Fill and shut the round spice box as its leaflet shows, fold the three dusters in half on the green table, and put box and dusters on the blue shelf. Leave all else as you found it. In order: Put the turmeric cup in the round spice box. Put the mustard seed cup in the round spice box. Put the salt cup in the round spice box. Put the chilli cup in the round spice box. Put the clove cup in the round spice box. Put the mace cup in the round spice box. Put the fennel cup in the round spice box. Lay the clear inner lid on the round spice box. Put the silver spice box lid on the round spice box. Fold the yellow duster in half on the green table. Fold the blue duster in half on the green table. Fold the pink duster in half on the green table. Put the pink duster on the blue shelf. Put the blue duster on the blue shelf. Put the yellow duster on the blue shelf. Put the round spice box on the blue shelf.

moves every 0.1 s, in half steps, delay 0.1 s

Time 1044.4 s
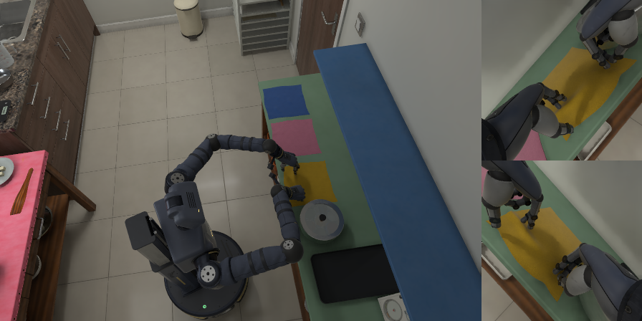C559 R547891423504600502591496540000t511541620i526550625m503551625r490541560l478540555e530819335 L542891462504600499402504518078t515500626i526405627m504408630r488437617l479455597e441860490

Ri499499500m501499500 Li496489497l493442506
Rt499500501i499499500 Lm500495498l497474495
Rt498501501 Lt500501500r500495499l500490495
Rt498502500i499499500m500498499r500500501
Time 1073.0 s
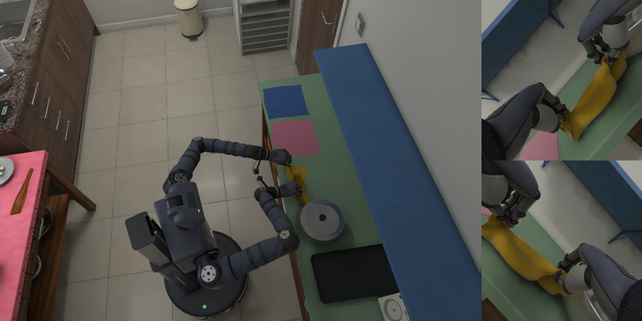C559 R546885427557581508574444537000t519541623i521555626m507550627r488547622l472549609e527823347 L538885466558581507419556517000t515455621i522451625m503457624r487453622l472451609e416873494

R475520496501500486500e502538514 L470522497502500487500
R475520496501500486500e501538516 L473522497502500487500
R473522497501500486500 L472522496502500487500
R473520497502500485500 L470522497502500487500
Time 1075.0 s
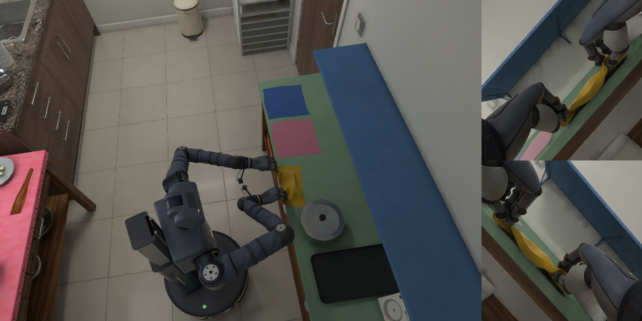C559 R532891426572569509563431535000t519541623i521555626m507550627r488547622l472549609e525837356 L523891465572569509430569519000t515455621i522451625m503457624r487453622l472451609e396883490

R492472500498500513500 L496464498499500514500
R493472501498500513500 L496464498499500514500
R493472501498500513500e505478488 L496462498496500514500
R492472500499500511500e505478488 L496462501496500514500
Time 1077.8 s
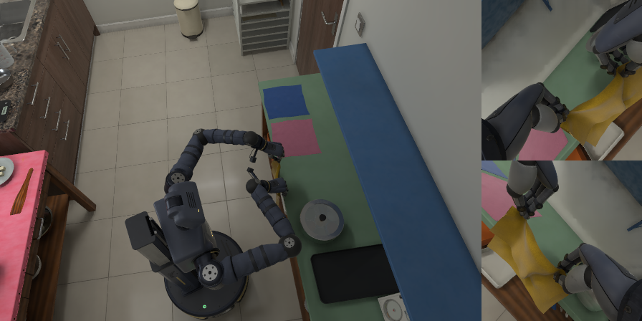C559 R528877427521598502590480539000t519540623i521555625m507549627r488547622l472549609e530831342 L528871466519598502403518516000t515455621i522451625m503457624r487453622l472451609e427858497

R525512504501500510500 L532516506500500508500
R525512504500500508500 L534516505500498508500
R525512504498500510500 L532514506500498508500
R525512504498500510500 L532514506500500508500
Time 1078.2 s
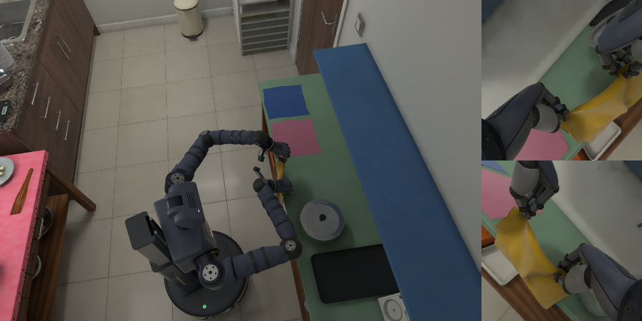C559 R534880428513599502591487539000t519540623i521555625m507549627r488547622l472549609e531834341 L535874467512599502402512515000t515455621i522451625m503456624r487453622l472451609e435858494

R524512503500500508500 L532516506498500507500
R522514504500500508500 L532518506498500507500
R524514506500500508500 L531518505500500508500
R524514506500500508500 L528520504500500508500
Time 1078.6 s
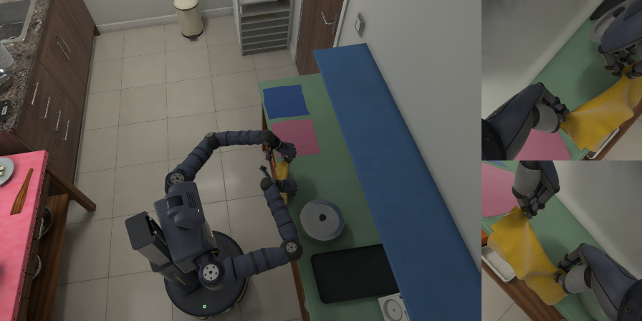C559 R539883429507600501592494539000t519540623i521555625m507549627r488547622l472549609e531836340 L542878469506600501401505515000t515455621i522451625m503456624r487453622l472451609e443858490

R524514503500500508500 L528522504500500508500
R524514503500500508500 L528522504500500508500
R524514503498500510500 L528522504500500508500
R524516503498500510500 L528524504500500508500
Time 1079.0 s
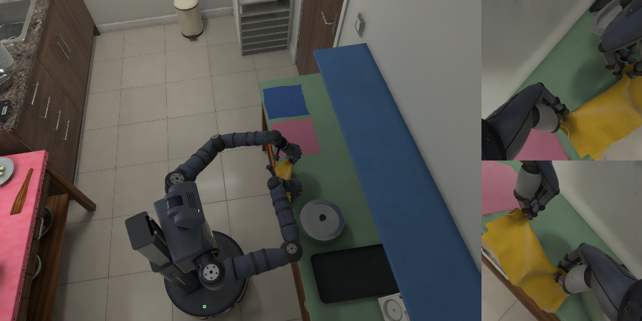C559 R544887430500600500592500539000t519540623i521555625m507549627r488547622l472549609e532838339 L548883470499600500401499515000t515455621i522451625m503456624r487453622l472451609e450857486

R524516506500500508500 L528524504500500508500
R522516504501500510500e501504501 L527524506500500508500
R522516504500500508500 L527522506500500508500
R522514504500500508500 L527522503500500508500
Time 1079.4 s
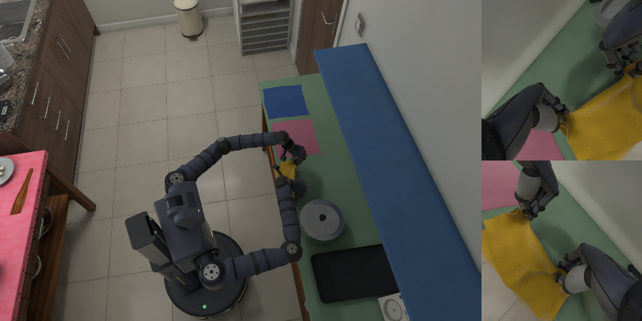C559 R549890431493600499592507539000t519540623i521555625m507549627r488547622l472549609e531840340 L554888471492600499402492516000t515455621i522451625m503456624r487453622l472451609e457856480

R522516504500500508500 L527524503500500508500
R522514504500500508500 L527524503500498508500
R520514504500500508500 L525520504498498507500
R515512502498500507500 L521516503500500506500
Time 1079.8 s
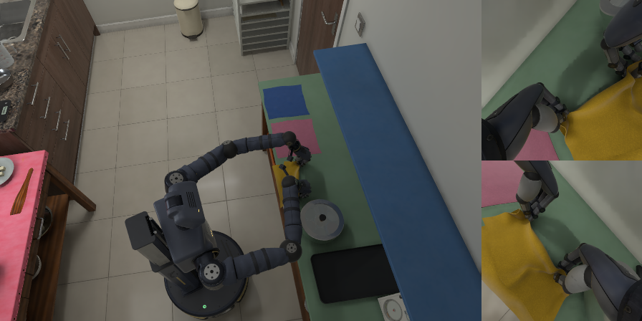C559 R553893432486599499591514539000t519540623i521555625m507549627r488547622l472549609e531842341 L559893472485599497402486515000t515455621i522451625m503456624r487453622l472451609e465854473

R513508502500500506500 L515512502
R510504502 L510510502500500503500
hold
hold
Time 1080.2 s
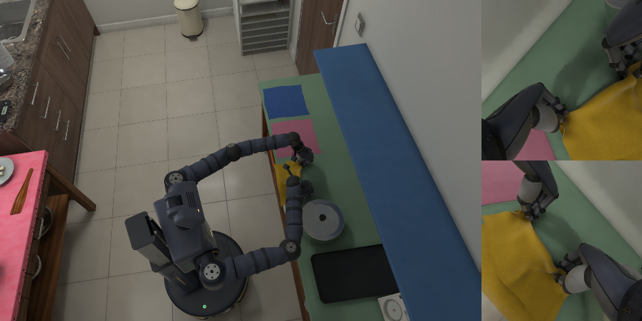C559 R555895432483599498591516539000t519540623i521554625m507549627r488547622l472549609e531843342 L561895472483598497403483515000t515455621i522451625m503456624r487453622l472451609e469853469

R500502500 L500500500501500499500
hold
hold
R504502499499500501500i498483493 L501500501t503481491i497518491r500499500
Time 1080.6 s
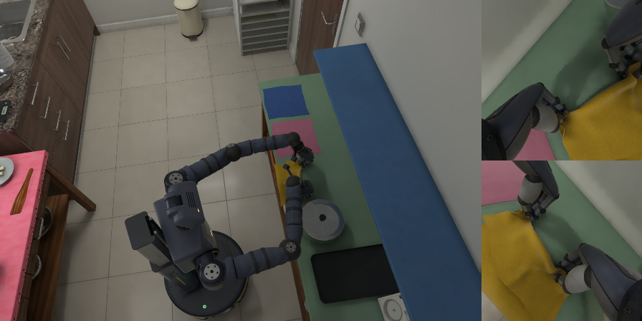C559 R555895432483599498591516539000t519540623i521554625m507549627r488547622l472549609e531843342 L561895472483599498403484515000t515455621i522451625m503456624r487453622l472451609e468853469

R508500500t498516493i499490496m497496497r499505500l499505500 L503498500t502490496i498510496m501499499r500494501l499495501
R510500502t497499499i501504499m498507498r500509500l499512501 L503498500t501506501i499495500m500486501r499487501l499488501
R510500502t497487501i501507499m498515498r500518500l500517500 L503498500t500518503i500486500m500481501r500485500l500483500
R510500502t496484502i501513500m499517499r501513500 L503498500t501519503i501484500m500480501r501485499
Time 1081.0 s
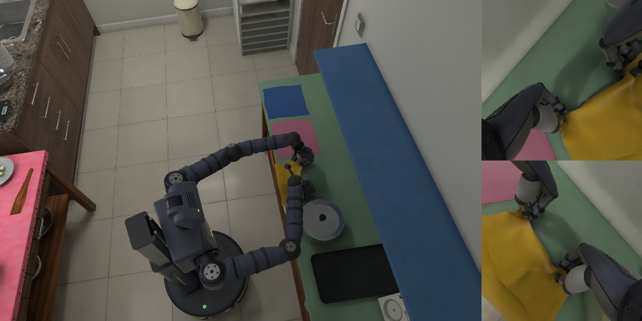C559 R557895432483598498591517539004t517538622i520558624m505556625r487557622l471560610e530843343 L562895472483599498403484515001t515462622i521446627m503444625r487442622l472440610e469852469

R508498500l501506499 L503498500t500513502i500486499
R508498500t499495501i501506501r500505500l501505500 L503498500l501495500
R508498500 Lt500501500r500498500
R510498502l500503500 L501498499l500497500
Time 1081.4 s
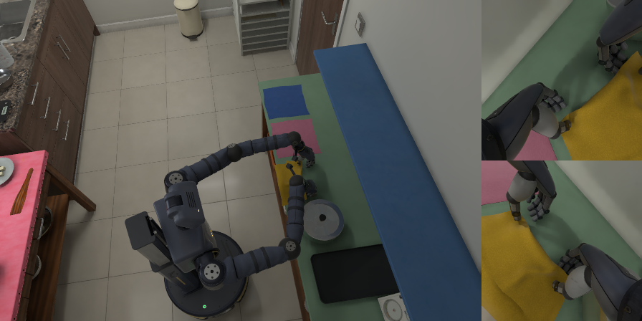C559 R559895432483598498590517539027t515526624i521568626m504568625r488567622l473569610e530843344 L563895472483599498403484515026t515474624i521433626m504433625r488432621l473431609e470852468

R510498502 L503500500
R508500500
R508498500 L503498500
R506496500 L503492500
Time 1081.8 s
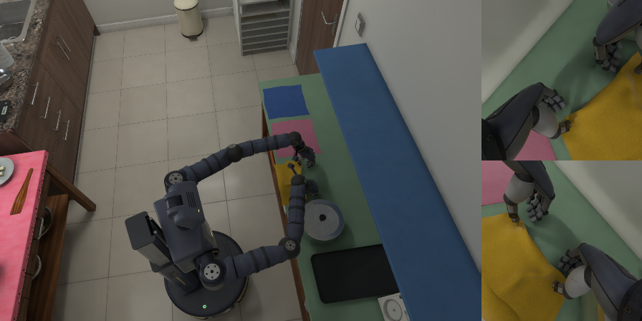C559 R561894433483598498591517539027t515526624i521568626m504568625r488568622l472570609e530843344 L563895472483599498403484515027t515474624i521432626m504432625r488432621l472430609e470851467

R504490502 L501488499
R506484500 L500482500
R507480502 L501476501
R508476503 L500470503
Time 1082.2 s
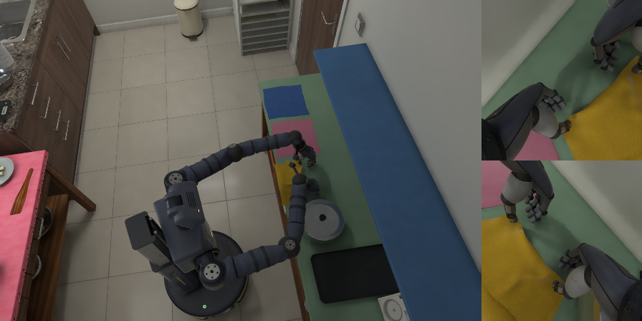C559 R562891433483598498591517539027t515526624i521568626m504568625r488568622l472570609e530842345 L563891472483599498402484515027t515474624i521432626m504432625r488432621l472430609e471849467

R507472502 L494468503
R497470503 L486470505
R489470502 L475474509
R480476502 L471480510
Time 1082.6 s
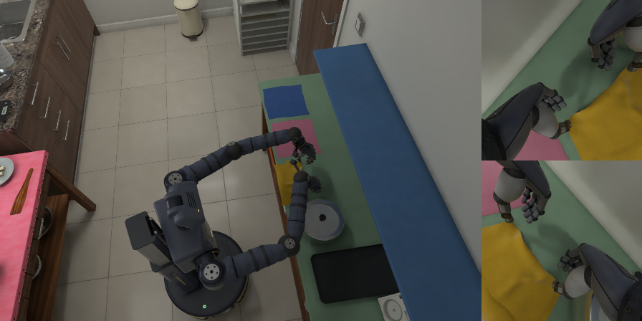C559 R562885434483598498591517539027t515526624i521568626m504568625r488568622l472570609e530839346 L561885473483599498402484515027t515474624i521432626m504432625r488432621l472430609e469848470

R474484501e501484499 L468486510
R476488500 L473490508
R479490500 L474492507
R483492499 L480494505
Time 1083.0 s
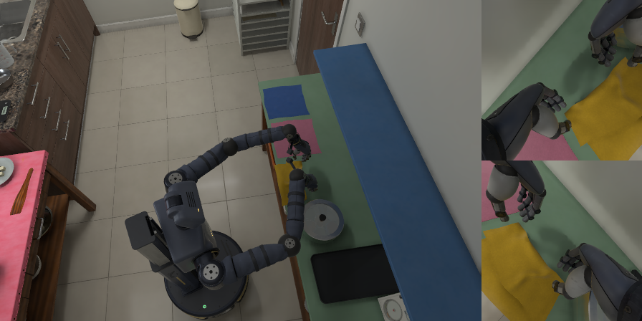C559 R557882434483599498591517539027t515526624i521568626m504568625r488568622l472570609e530837345 L555882475483599498402484515027t515474624i521432626m504432625r488432621l472430609e463849476

R489494499 L487496504
hold
L500498500
hold
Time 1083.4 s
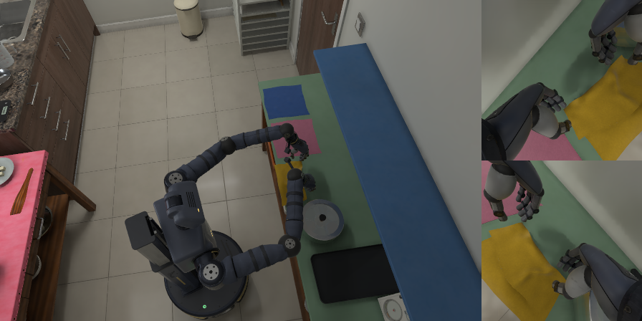C559 R555882434483599498591517539027t515526624i521568626m504568625r488568622l472570609e530836345 L553882476483599498402484515027t515474624i521432626m504432625r488432621l472430609e462850478

hold
R496502498500500497500 L497502500500500497500
R492504497502500493500 L496504501500500494500
R490506495502502490500 L497508503502498490500
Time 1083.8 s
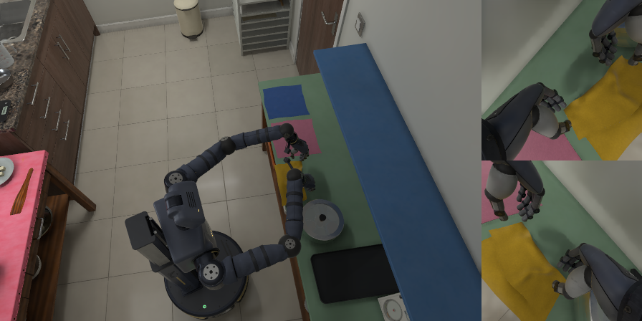C559 R555882433485599498591514539027t515526624i521568626m504568625r488568622l472570609e530837344 L553882476485599498402486515027t515474624i521432626m504432625r488432621l472430609e460851479

R489508494501502486500 L496512501502498487500
R484512491501502483500 L494514503501498483500e465524526
R479514489503504479500 L491518502503496479500e457528530
R478516487503504476500 L491520502503496476500e450534528
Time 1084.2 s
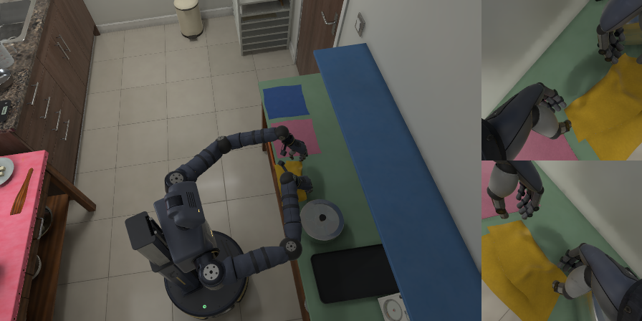C559 R552885432498600500593502537027t515526624i521568626m504568625r488568622l472570609e531837341 L552885476498600500401498513027t515474624i521432626m504432625r488432621l472430609e453856484

R477518486503504473500e502496493 L491524502503496473500
R477524486504504472500 L491526502503496470500
R479524489503504473500 L493526501503496473500
R486524494503504479500 L494522500501496477500
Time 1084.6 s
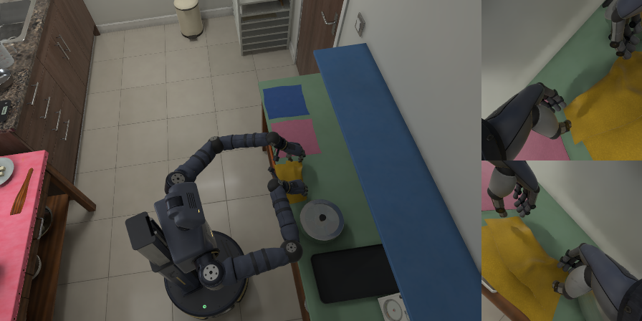C559 R548889429518598502592482534027t515526624i521568626m504568625r488568622l472570609e531838340 L551890477518598502402518510027t515474624i521432626m504432625r488432621l472430609e442865489

R492524497502504485500 L496520498501498483500
R496522498500502492500 L499516499
R499518499500500497500 L500514500500498497500
R501514499 L500512500
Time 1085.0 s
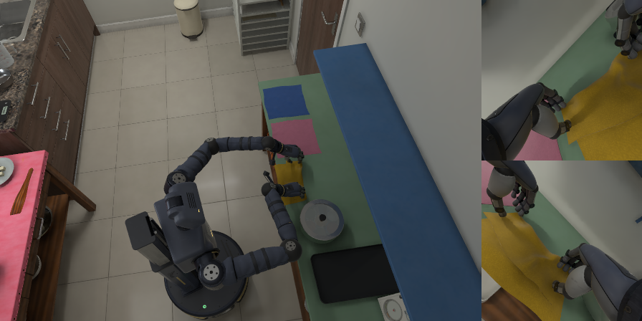C559 R547894429526597503591475533027t515526624i521568626m504568625r488568622l472570609e531841341 L551894477526597503404525509027t515474624i521432626m504432625r488432621l472430609e438869489

R501510499 L500508500
hold
hold
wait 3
R500504500 L497504500
